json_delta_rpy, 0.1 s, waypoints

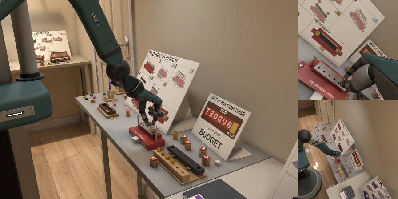R 96 530 80, 0 0 -100, 9 100 0, 0, tips 16 35 124, 16 57 126, 7 45 63. Base. Camera 897 98 474, -84 45 -32, 48 88 -3

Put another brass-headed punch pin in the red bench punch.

{"arm": {"position": {"x": -0.3, "y": -0.8, "z": -7.2}, "rotation": {"roll": 0.2, "pitch": 0.2, "yaw": 0.2}, "grip": 0.01, "thumb": {"thumb_x": 0.8, "thumb_y": 11.1, "thumb_z": -3.3}, "index": {"index_x": 1.6, "index_y": -11.4, "index_z": -4.0}, "middle": {"middle_x": 0.0, "middle_y": 0.1, "middle_z": 0.0}}, "base": {"forward": 0.1, "left": 0.0, "turn_left": 0.0}}
